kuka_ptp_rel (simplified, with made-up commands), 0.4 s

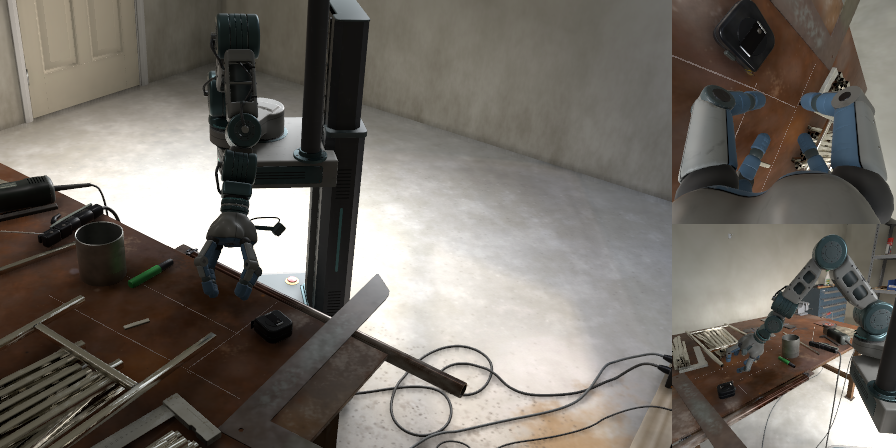R joints -59 -33 34 116 9 -11 57, 182 663 100, 13 65 -75, 80 37 47, 69, tips 0 -45 157, 43 0 156, 0 42 157, -42 0 157. Torso joints 535. Camera 235 1926 1002, -18 -84 -50, -98 17 7

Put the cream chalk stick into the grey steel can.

PTP_REL {A1 -4.33, A2 3.03, A3 0.08, A4 0.41, A5 10.41, A6 3.66, A7 14.35}
GRIP(39.6)
SET_thumb({thumb_x 0.0, thumb_y 15.1, thumb_z -4.1})
SET_index({index_x -24.7, index_y 0.0, index_z -7.6})
SET_middle({middle_x 0.0, middle_y -24.6, middle_z -7.5})
SET_ring({ring_x 25.9, ring_y 0.0, ring_z -7.5})
